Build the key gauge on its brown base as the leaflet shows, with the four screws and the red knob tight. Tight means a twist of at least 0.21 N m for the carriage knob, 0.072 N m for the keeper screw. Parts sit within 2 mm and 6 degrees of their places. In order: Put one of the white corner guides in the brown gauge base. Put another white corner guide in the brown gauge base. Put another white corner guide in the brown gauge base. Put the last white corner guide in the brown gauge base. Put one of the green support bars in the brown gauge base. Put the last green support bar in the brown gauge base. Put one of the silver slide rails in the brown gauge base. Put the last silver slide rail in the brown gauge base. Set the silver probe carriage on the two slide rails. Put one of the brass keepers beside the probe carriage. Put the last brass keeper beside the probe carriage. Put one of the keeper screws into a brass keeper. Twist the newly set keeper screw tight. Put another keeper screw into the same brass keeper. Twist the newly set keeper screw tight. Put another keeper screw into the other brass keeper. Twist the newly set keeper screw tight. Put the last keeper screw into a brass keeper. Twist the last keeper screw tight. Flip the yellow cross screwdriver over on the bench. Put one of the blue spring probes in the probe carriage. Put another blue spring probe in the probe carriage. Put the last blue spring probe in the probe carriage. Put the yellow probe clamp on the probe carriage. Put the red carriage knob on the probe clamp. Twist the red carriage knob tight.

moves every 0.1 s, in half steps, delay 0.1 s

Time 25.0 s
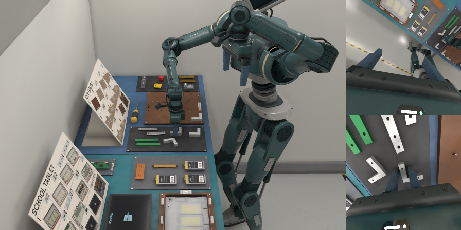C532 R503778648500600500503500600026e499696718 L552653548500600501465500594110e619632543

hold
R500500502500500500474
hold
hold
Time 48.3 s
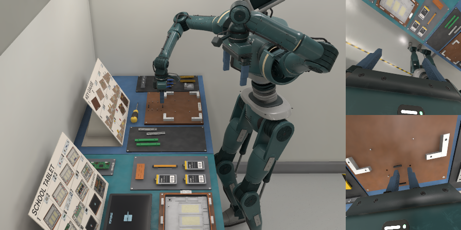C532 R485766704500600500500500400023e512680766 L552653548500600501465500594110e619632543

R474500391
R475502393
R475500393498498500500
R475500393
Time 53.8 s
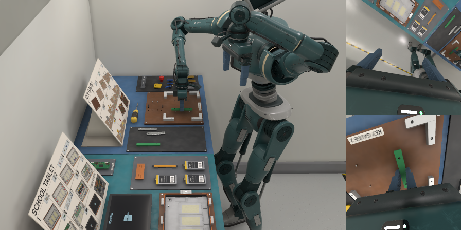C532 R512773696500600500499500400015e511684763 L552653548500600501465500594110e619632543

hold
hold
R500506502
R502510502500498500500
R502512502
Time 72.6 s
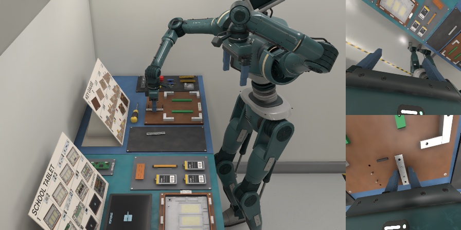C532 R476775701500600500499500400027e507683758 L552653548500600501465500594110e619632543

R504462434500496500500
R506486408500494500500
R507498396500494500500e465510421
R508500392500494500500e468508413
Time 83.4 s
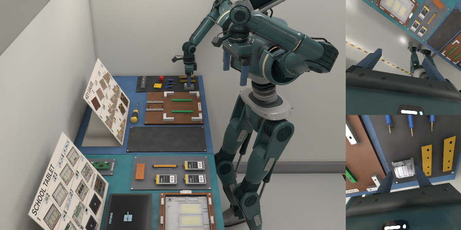C532 R523773768500600500501500600057e570666796 L552653548500600501465500594110e619632543

R500524500e470500497
R500512500e480496498
Re492496499
hold
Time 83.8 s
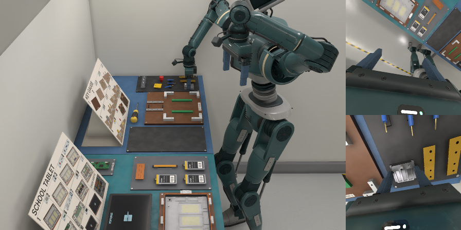C532 R523777769500600500501500600057e565666795 L552653548500600501465500594110e619632543

hold
R498500500500500500460
R500500500500500500460
R500500500500500500460
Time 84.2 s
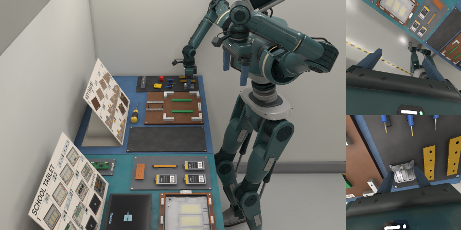C532 R523777769500600500501500600050e565666795 L552653548500600501465500594110e619632543

R500500500500500500460
R500500500500500500490
R500500500500500500490
R500500500500500500490
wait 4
R500488500
R498472498
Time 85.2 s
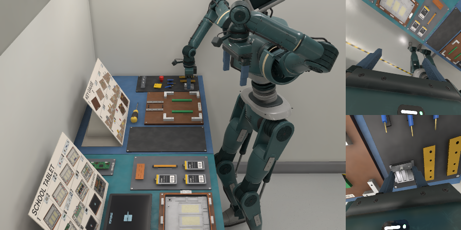C532 R523777769500600500501500600047e565666795 L552653548500600501465500594110e619632543

R495448493
R487434483
R466450457
R444478431
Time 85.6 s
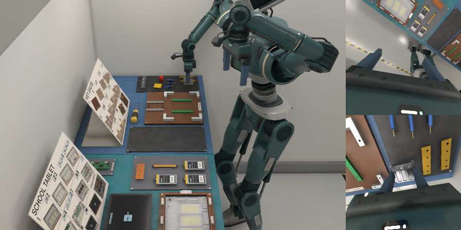C532 R521766766500600500501500600047e570663795 L553653548500600501465500594110e619632543

R431494418
R429498415
R431500416
R431500416
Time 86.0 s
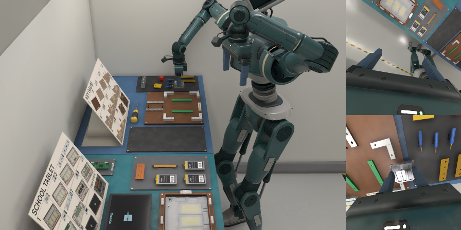C532 R507765749500600500501500600047e554668794 L552653548500600501465500594110e619632543

R431500416
R431500414
R431500416e408514446
R433500418e415510440
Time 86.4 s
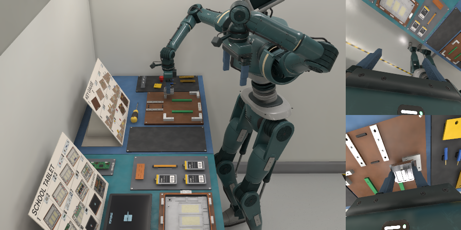C532 R492765731501600500501500600047e534674785 L552653548500600501465500594110e619632543

R431498418498500502500
R437504420
R453516442
R469526461
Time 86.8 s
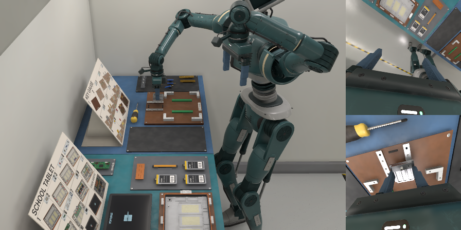C532 R478765714500600500501500600047e517676772 L552653548500600501465500594110e619632543

R487526485
R496518496
hold
R500502502
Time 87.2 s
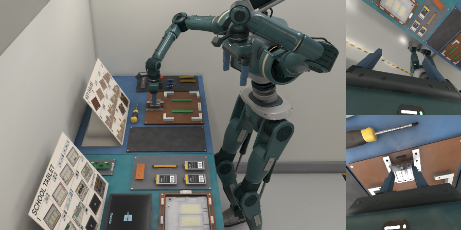C532 R476770711500600500501500600047e512679766 L552653548500600501465500594110e619632543

hold
R500500500
hold
R500500500
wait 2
R502506500494500499500
R504512498486500501500
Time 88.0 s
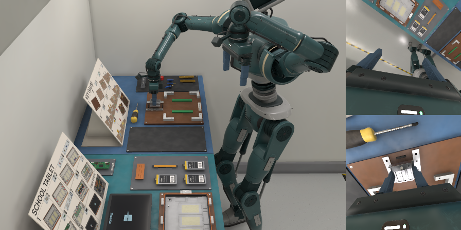C532 R476771711500600499501501600047e512680766 L552653548500600501465500594110e619632543

R504514500488500501500
R502510500
R500506502500500500500
R500504502504500500500
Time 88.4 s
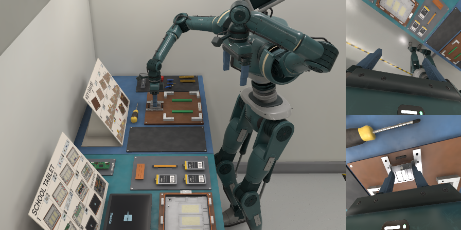C532 R476773711500600493501507600047e514681768 L552653548500600501465500594110e619632543

R502504502508500499500
R500506500512500499500
R500508498
R500508498504500500500
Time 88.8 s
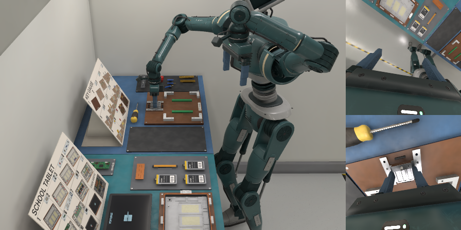C532 R476774711500600499501501600047e512681766 L552653548500600501465500594110e619632543

hold
hold
hold
R500502500500500500510
R500502500500500500505
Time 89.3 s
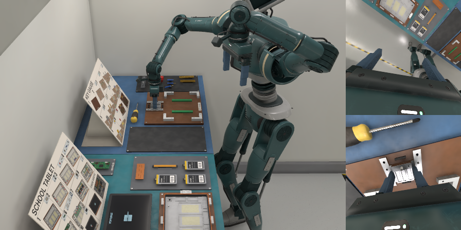C532 R476775711500600500501500600047e512682765 L552653548500600501465500594110e619632543

hold
hold
hold
hold
R500488500
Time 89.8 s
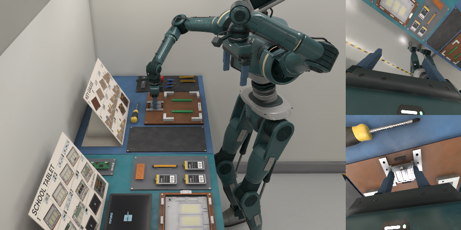C532 R476775711500600500501500600052e512682765 L552653548500600501465500594110e619632543

R500472500500500500540
R503448508500502500540
R510436523500508500540e523466534
R527452555500526500538
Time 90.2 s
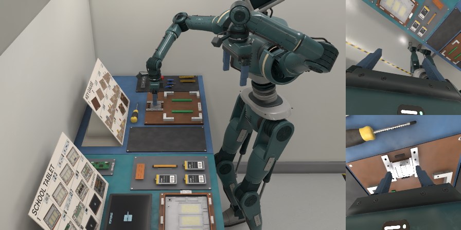C532 R477768713500600500502500600068e513679767 L552653548500600501465500594110e619632543

R543478582500542500500
R551494599500550500500
R551498601500550500500
R549500599500548498500
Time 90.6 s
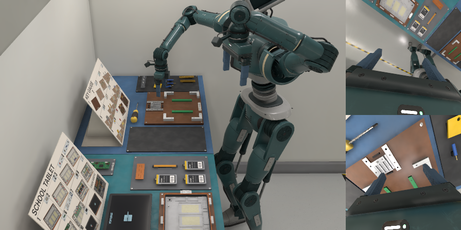C532 R486763730499600499532501595102e526674780 L552653548500600501465500594110e619632543

R550500597500546498500
R551500599502548500500
R551500601502548500500
R551500599500548500500
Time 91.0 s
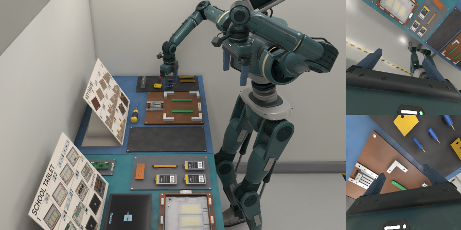C532 R497763751499600500563500578102e545671791 L552653548500600501465499594110e619632543

R551500599500548500500e590484522
R551500599500548498500
R550500597500548498500
R551500599502548500500
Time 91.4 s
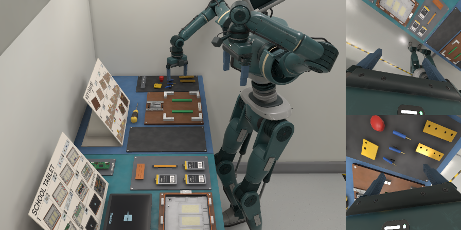C532 R508763772500600499586500551102e564667795 L552653548500600501465499594110e619632543

R549500599502546500500
R551502599500550500500e560494497
R548510591500548500500e549500496
R535528563502532500500
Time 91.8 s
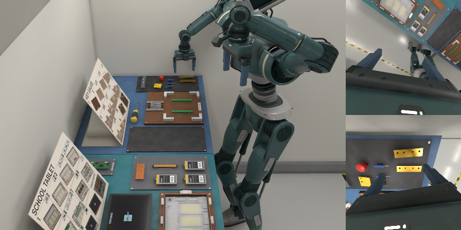C532 R519763792500600499599500517102e577664795 L552653548500600501465500594110e619632543

R515542531
R503538510500502500500
R500522504
R500510500
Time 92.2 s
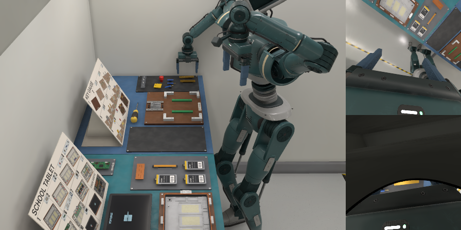C532 R522771799500600500600500507102e578665795 L552653548500600501465500594110e619632543

hold
hold
hold
hold
R498510500
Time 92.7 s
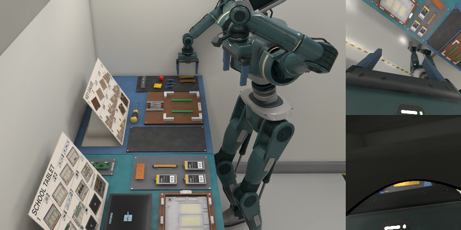C532 R522771799500600500600500507102e577665795 L552653548500600501465500594110e619632543

R496520500500502500500
R494526499
R496526500
R498518500
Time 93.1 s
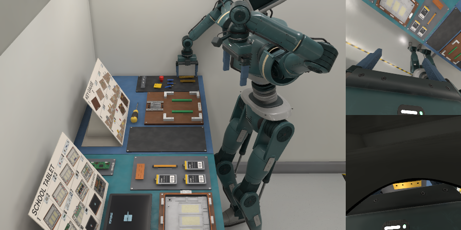C532 R521776799500600500600500506102e574667796 L552653548500600501465500594110e619632543

R500510500
hold
hold
R500500500500500500460
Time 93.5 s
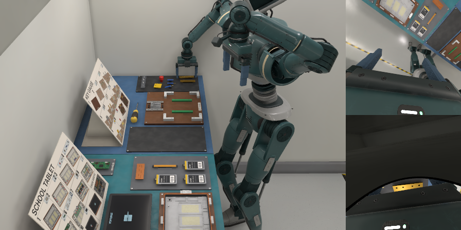C532 R521778799500600500600500506102e572667796 L552653548500600501465500594110e619632543

R500500500500500500460
R500500500500500500460
R500500500500500500460
R500500500500500500490
